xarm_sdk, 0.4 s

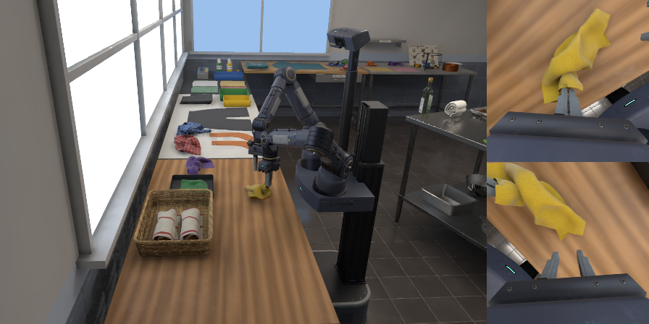R 378 -5 94, 1 15 -99, 81 -58 -8, 35. L 358 172 100, 0 0 -100, -68 -74 0, 2. Base. Camera 616 1813 905, -8 -92 -39, -100 8 2
right.set_servo_cartesian([378.4, -5.0, 93.7, -175.4, -7.5, 53.5])
right.set_gripper_position(267)
left.set_servo_cartesian([358.4, 171.9, 100.4, 179.9, 0.1, -42.5])
left.set_gripper_position(14)
base.move(0.0, 0.0, 0.0)

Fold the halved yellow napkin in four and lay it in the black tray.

right.set_servo_cartesian([378.3, -6.4, 97.1, -172.6, -14.7, 61.9])
right.set_gripper_position(291)
left.set_servo_cartesian([359.0, 174.7, 155.2, 179.8, 0.1, -52.6])
left.set_gripper_position(16)
